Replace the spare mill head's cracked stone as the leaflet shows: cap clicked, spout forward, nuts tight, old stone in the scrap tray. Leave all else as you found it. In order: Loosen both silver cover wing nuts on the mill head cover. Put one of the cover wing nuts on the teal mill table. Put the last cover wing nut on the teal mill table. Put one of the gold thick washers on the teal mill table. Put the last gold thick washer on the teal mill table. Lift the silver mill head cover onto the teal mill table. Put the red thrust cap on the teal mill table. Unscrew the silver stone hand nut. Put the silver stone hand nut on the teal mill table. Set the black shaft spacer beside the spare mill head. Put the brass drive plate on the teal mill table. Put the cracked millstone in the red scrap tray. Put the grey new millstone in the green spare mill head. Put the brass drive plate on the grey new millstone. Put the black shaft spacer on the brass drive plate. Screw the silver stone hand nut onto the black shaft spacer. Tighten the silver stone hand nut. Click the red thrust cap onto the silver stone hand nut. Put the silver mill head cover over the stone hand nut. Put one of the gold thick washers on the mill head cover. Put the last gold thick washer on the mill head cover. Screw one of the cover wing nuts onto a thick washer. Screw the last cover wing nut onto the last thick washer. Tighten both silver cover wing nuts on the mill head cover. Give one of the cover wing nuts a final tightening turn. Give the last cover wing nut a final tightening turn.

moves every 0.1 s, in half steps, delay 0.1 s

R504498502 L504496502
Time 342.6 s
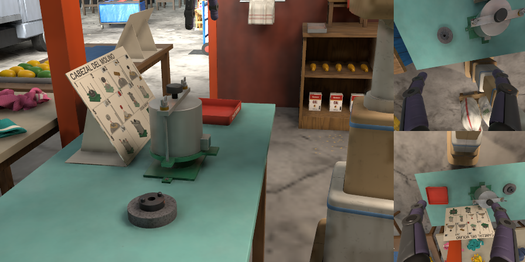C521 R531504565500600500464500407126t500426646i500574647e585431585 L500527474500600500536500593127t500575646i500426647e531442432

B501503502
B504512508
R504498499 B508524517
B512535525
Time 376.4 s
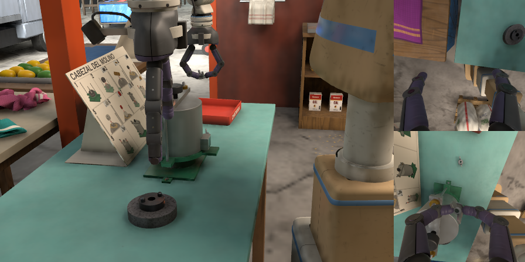C521 R500580554500600499600500491013t500482631i500512630e538486584 L485551378500600500504500600127t500575646i500426647e526473345

R492584606503512500500e513558520
R486588595501510502500e501562504
R484594589501510502500e491562492
R487606577502508503500
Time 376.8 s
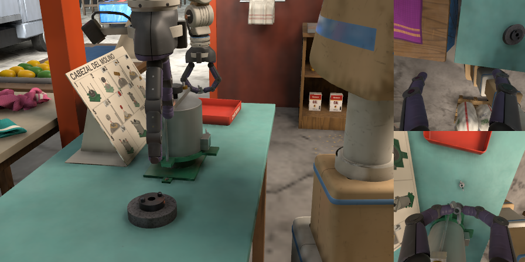C521 R498601578501600499598499482013t500482631i500512630e541501588 L485551378500600500504500600127t500575646i500426647e526473345

R488610558502506503500
R493612539
R495602519501502504500
R498576504
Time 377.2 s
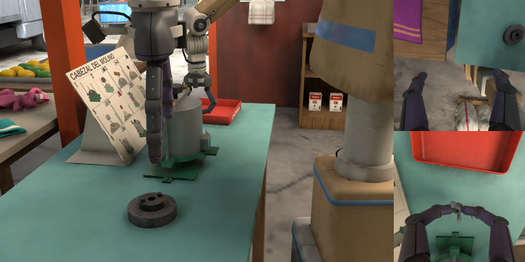C521 R496621589501600500598499479013t500482631i500512630e536513583 L485551378500600500504500600127t500575646i500426647e526473345

R499550496
R498524494501500502500
hold
hold
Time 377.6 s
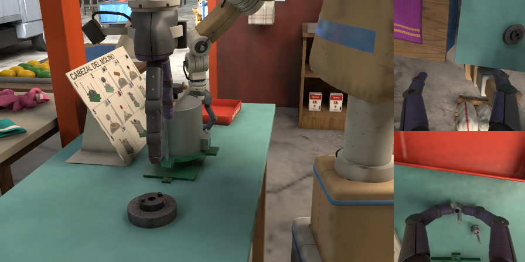C521 R496633590500600500598500478014t500483630i500513630e534523577 L485551378500600500504500600127t500575646i500426647e526473345

hold
Rt500507496i500492497
R502496496t500502499i500497499
Rt500499500i500501500
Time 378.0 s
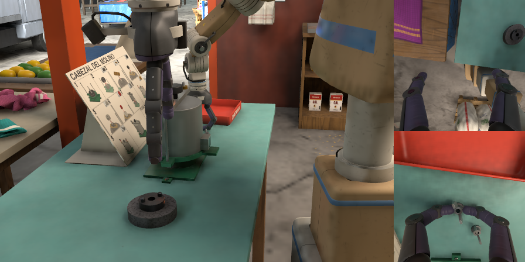C521 R496633590500600500598500478014t500483630i500514631e534523577 L485551378500600500504500600127t500575646i500426647e526473345

R502494496t500496500i500503499
Rt500494500i500505500
R502488499t500494500i500508500
R503466498
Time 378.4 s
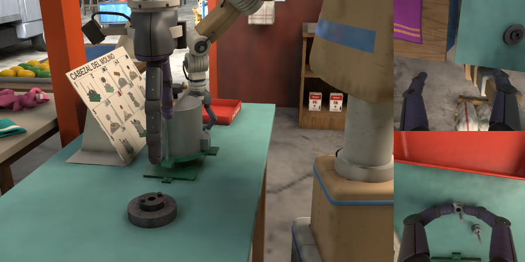C521 R495633590500600500598500478022t500478630i500517630e534523577 L485551378500600500504500600127t500575646i500426647e526473345

R503438498t500499500
R502404499i500502500
R503382498
R502370486499502498500
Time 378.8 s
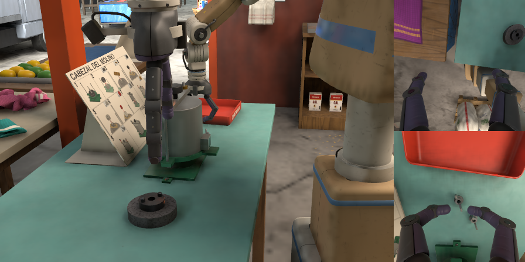C521 R495622590500600500598501478029t500476630i500522630e537514583 L485551378500600500504500600127t500575646i500426647e526473345

R496370470499504498500
R489382445499508498500
R484398421499510498500e484448487
R481416398500512497500
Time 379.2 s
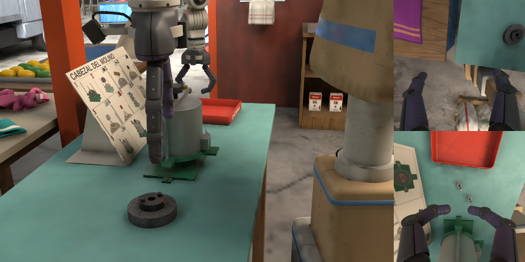C521 R494597584499600500597501475030t500476630i500523630e542500589 L485551378500600500504500600127t500575646i500426647e526473345

R476434386500514497500
R474444380499516498500e443470448
R476446379499516498500e440462438
R476448379499516498500e440454428
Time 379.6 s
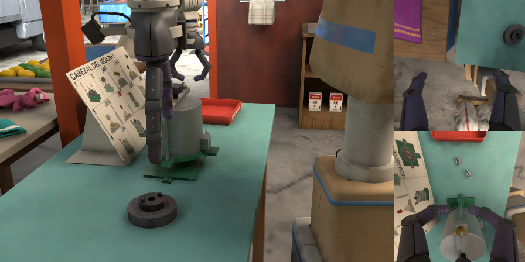C521 R488581559499600501593501464030t500476630i500523630e532489580 L485551378500600500504500600127t500575646i500426647e526473345

R476448379499516498500e444458422
R477448381499514498500e449462416
R476448379499514498500e454460406
R476448379499516498500e459462400
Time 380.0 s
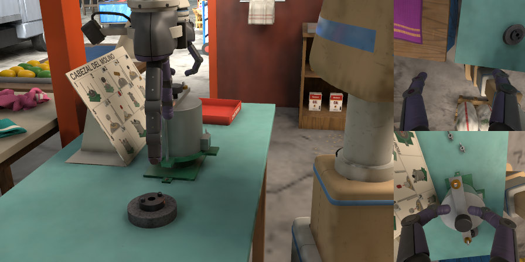C521 R483571534500600501589500455030t500476630i500523630e522480563 L485551378500600500504500600127t500575646i500426647e526473345

R475450382498516501500e467462394
R477460391498514501500e474472396
R479480402498512501500
R487522432497508500500
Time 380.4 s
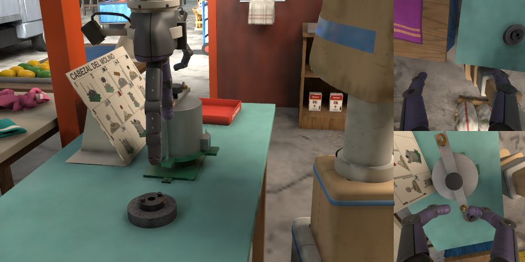C521 R477562511500600501584500445030t500476630i500523630e516475542 L485551377500600500504500600127t500575646i500426647e526473345

R493564459500506500500
R499590486
R502594496498500501500
R504576502
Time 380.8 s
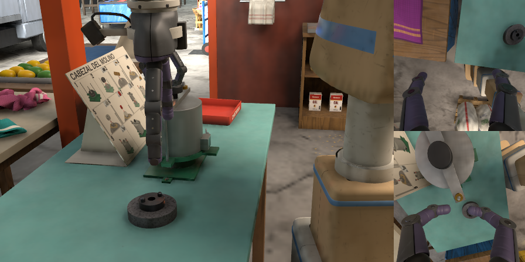C521 R475573502501600501581500442030t500476630i500523630e513482536 L485551377500600500504500600127t500575646i500426647e526473345

R504548505
R502522503
R504506502
hold
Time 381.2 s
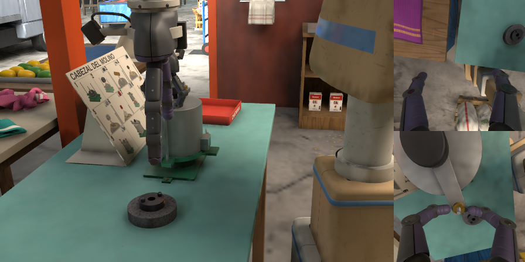C521 R476585502501600500582500442030t500476630i500523630e511490536 L485551377500600500504500600127t500575646i500426647e526473345

hold
Rt500506499i500495500
hold
Rt500505500i500495500
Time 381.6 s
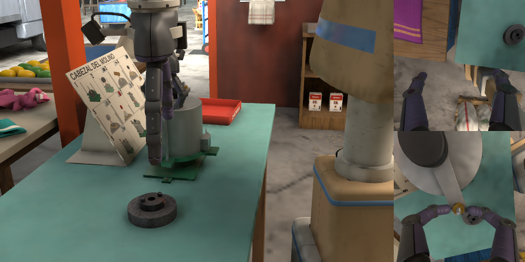C521 R476585502500600500582500442027t500478630i500522630e511490536 L485551377500600500504500600127t500575646i500426647e526473345

Ri500495500
Rt500497500i500495500
Ri500498500
Rt500503498i500495497
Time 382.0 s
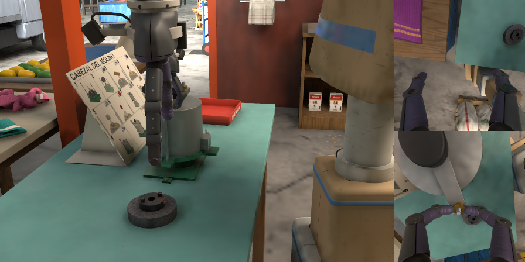C521 R476585502500600500582500442018t500480630i500515631e511490536 L485551377500600500504500600127t500575646i500426647e526473345

Rt500508496i500490494
Rt500511495i500486492
Rt500509496
Rt500510496i500486493
Ri500485492
Rt500510495
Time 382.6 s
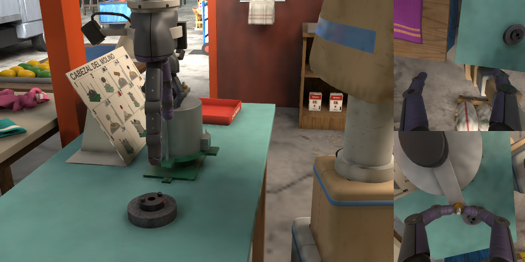C521 R476585502500600500582500442015t500483629i500514630e511490536 L485551377500600500504500600127t500575646i500426647e526473345

hold
R504498502
R504492502
R502480503
R501468502
R504458502
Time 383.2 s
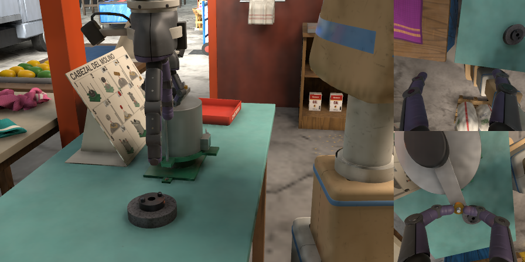C521 R476582502500600500582500442015t500483630i500514630e512489537 L485551377500600500504500600127t500575646i500426647e526473345

R505450503
R513432513500498500500
R525420526500496500500
R550444547500490500500
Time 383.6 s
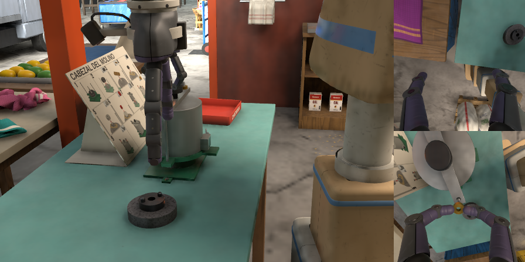C521 R477571504499600500582500443015t500483630i500514630e513483539 L485551377500600500504500600127t500575646i500426647e526473345

R571482567500486500500
R585522581500484497500
R588546586500482497500
R592560588500480497500
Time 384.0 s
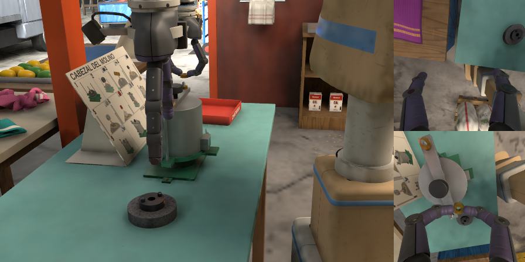C521 R493571520499600500588501453015t500483630i500514630e521480561 L485551378500600500504500600127t500575646i500426647e526473345

R591562586499482498500
R590562584500482500500
R589562583502482499500
R587564581502482499500
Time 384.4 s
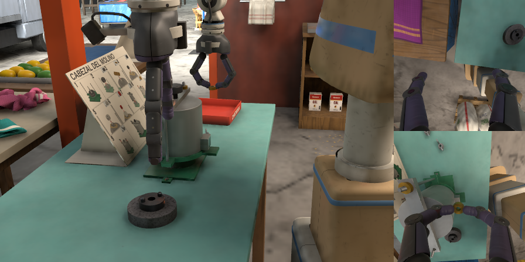C521 R509583535499600500593501464014t500483630i500514630e529486575 L485551378500600500504500600127t500575646i500426647e526473345

R584570577500482500500
R573588567500484500500e572576558 Le497498505
R559602555502488499500e554582536
R540616537502494499500e526572513
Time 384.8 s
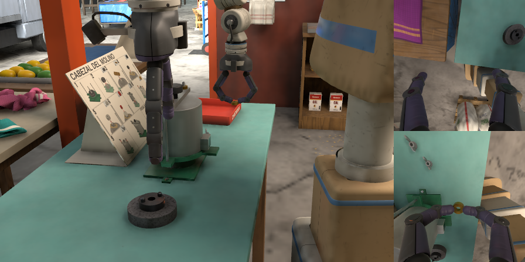C521 R525600550500600500597500475014t500483630i500514630e543499590 L485551378500600500504500600127t500575646i500426647e526473345

R522624521500496500500e509572498
R509616508e496572485
R503600500
R500572497
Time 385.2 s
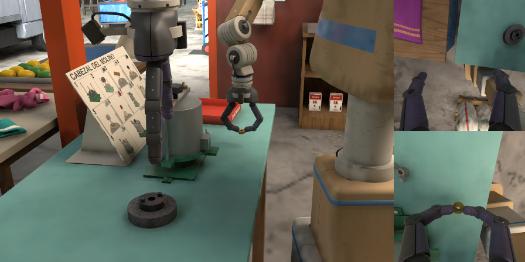C521 R529627555502600500598499478014t500482630i500513630e546517589 L485551378500600500504500600127t500575646i500426647e526472345

R499544496
R500518497
R500504497500500503500
hold
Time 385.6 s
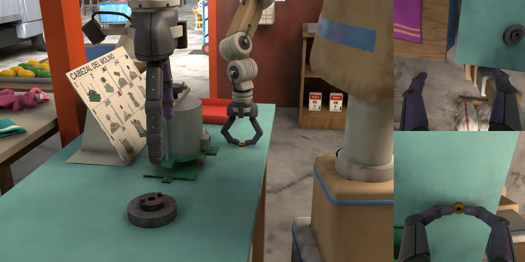C521 R529633554500600500598500478015t500483629i500514630e545521587 L485551378500600500504500600127t500575646i500426647e526472345

hold
Rt500507496i500489494
Rt500503499i500496499
R500498497t500499500i500501500
Rt500496500i500503500
R500496497t500494500i500505500
R502490499t500493501i500509501
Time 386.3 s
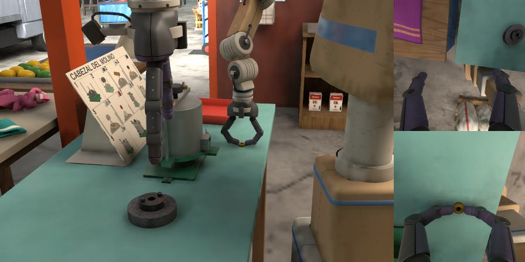C521 R529633554500600500598500478017t500482629i500515630e545521587 L485551378500600500504500600127t500575646i500426647e526472345

R502468499t500497501i500507501
R499442498i500504500
R489410496500504500500i500501500
R476386496500508500500
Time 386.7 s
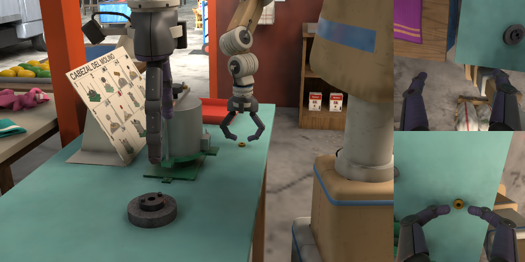C521 R529627554500600500598500478030t500476630i500523631e547517589 L485551378500600500504500600127t500575646i500426647e526472345

R461380495502512499500e489436506
R447384494500514497500e477440493
R433392492500518497500e469444486
R421394491502522499500e461446477
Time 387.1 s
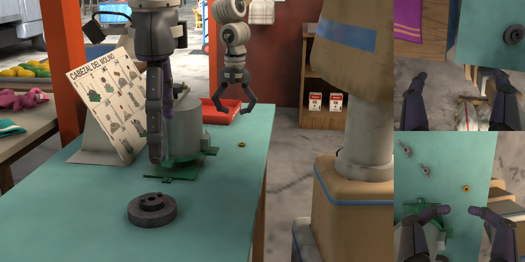C521 R519601553499600499595501469030t500476630i500523631e545502591 L485551378500600500504500600127t500575646i500426647e526472345

R416398490502522499500e454444468
R416400490500522497500e451424457
R416400490500524497500e453412450
R419404491500522500500e458422447
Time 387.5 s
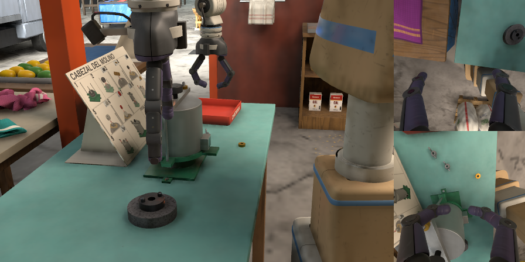C521 R504583552500600500590500456030t500476630i500523631e539493586 L485551378500600500504500600127t500575646i500426647e526473345

R430420492501520502500e464446452
R447446494500516500500e471468460
R466488496500510500500
R483530498
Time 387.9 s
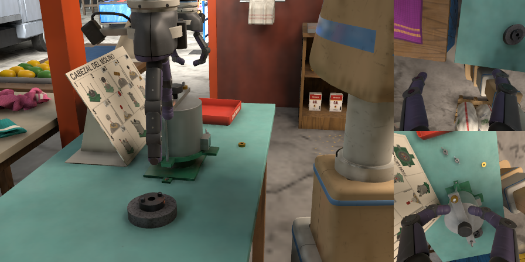C521 R488567550500600499582500443030t500476630i500523631e531480576 L485551378500600500504500600127t500575646i500426647e526472345

R496566501
R501578502
R503566500
R503544500
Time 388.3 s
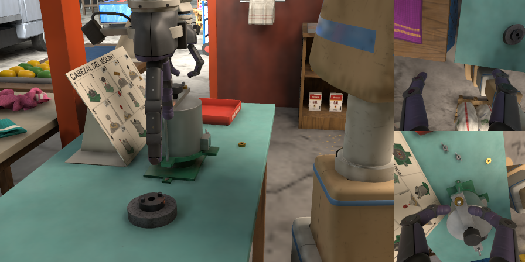C521 R486580550501600500582499442030t500476630i500523631e528488575 L485551378500600500504500600127t500575646i500426647e526472345

R503520500
R504506499
hold
hold
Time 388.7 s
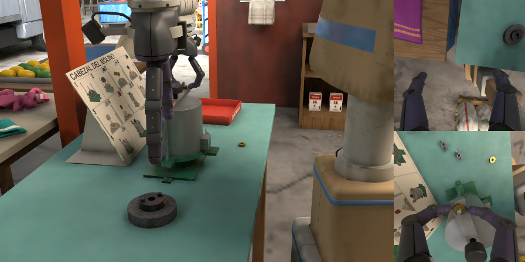C521 R486585550500600500582500442030t500476630i500523631e528490575 L485551378500600500504500600127t500575646i500426647e526472345

hold
hold
R502496499
hold
hold
R503498498
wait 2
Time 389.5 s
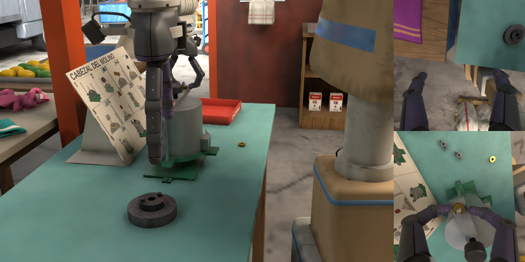C521 R486585550500600500582500442030t500476630i500523631e528490575 L485551378500600500504500600127t500575646i500426647e526472345

Rt500505500i500495500
hold
Rt500504500i500495500
Rt500503500i500495500
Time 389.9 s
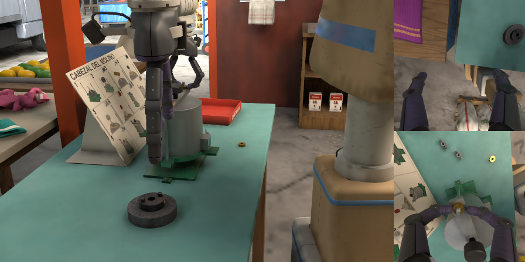C521 R486585550500600500582500442021t500481630i500519631e528490575 L485551378500600500504500600127t500575646i500426647e526472345

Ri500495500
Rt500498500i500495500
Rt500500499i500497499
Rt500505497i500492495
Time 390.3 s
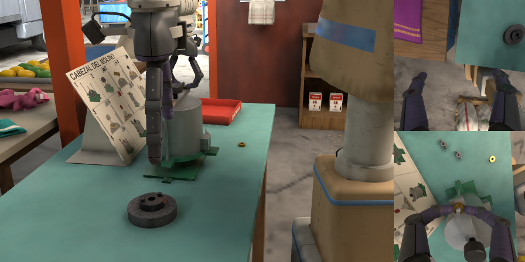C521 R486585550500600500582500442018t500480630i500515631e528490575 L485551378500600500504500600127t500575646i500426647e526472345

Rt500510495i500488492
Rt500510495i500487492
Rt500510495i500485492
hold
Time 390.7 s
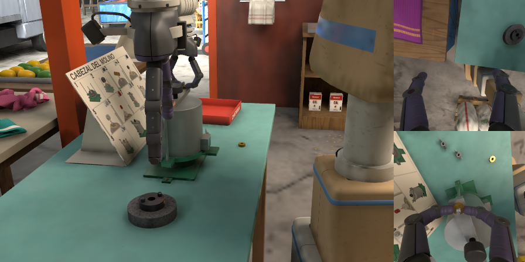C521 R486585550500600500582500442015t500483629i500514630e528490575 L485551378500600500504500600127t500575646i500426647e526472345

hold
Rt500510495
hold
R503496500
R503494500
R502486499
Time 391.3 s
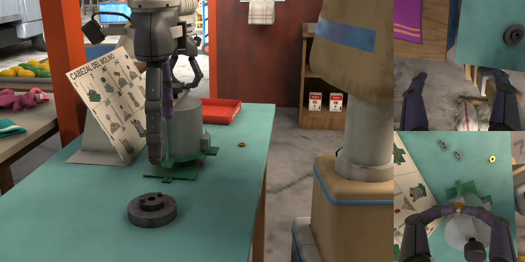C521 R486585550500600500582500442015t500483629i500514630e528490575 L485551378500600500504500600127t500575646i500426647e526472345

R502474499
R503464500
R503460500
R507458502
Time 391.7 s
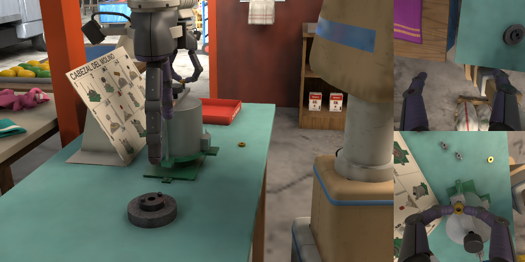C521 R486578550500600500582500442015t500483629i500514630e529487575 L485551378500600500504500600127t500575646i500426647e526472345

R516454508502496499500
R530470515500492500500
R546510522500486500500
R560550531500482500500
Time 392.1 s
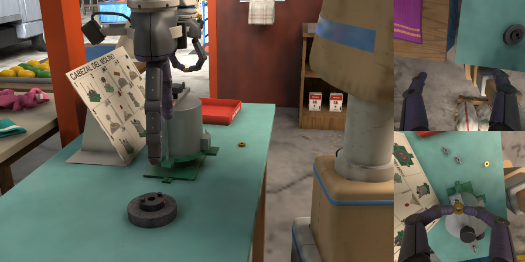C521 R492574552499600500585500447015t500483629i500514630e534484580 L485551378500600500504500600127t500575646i500426647e526472345

R571576535500478500500
R577588539500476500500
R578592538499476498500e544562539
R577594539500476500500
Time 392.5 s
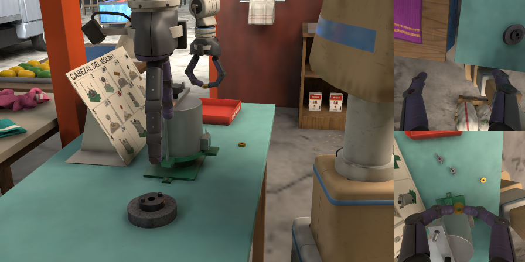C521 R506592560500600500592500462015t500483629i500514630e543495589 L485551378500600500504500600127t500575646i500426647e526472345

R569594535500478500500
R562600530500482500500e530558515
R550610524500486500500
R536610517501490502500
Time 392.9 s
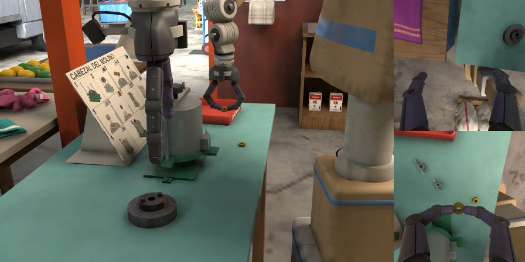C521 R519614567501600500597499475015t500483630i500514630e549507593 L485551378500600500504500600127t500575646i500426647e526472345

R521602511500494503500
R511580504500496503500e496556485
R506556501e497544487
R502530499e494524489
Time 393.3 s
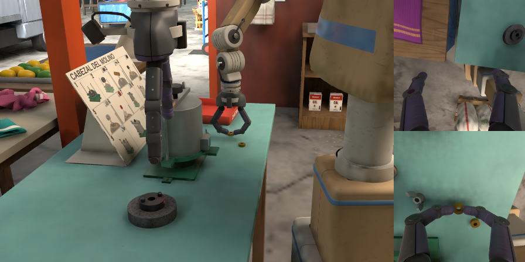C521 R522632568501600500598499478015t500483630i500514630e548518590 L485551378500600500504500600127t500575646i500426647e526472345

hold
hold
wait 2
Rt500505498i500491496
Rt500499500i500499500
